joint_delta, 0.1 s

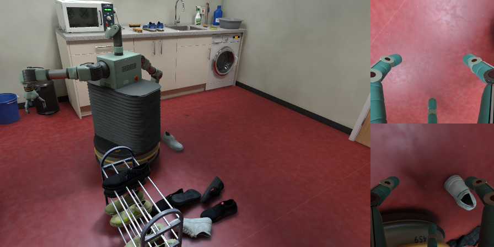R joints 10 61 -85 84 -134 48 23, 77 -443 165, -33 0 -95, -95 -2 33, 126, tips 0 -71 147, 61 35 146, -61 36 146. L joints 90 52 -110 77 -105 75 -127, 559 397 500, 8 -6 -100, -63 -78 -1, 118, tips 0 67 147, 58 -34 147, -58 -33 147. Torso joints 19. Base. Camera -1242 1235 1336, 43 -76 -48, -86 -51 6

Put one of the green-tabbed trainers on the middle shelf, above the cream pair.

R500500500500500500500499t500501500i500500500m500500500 L500501500501500499501501t500500500i500500500m500500500 B505496446
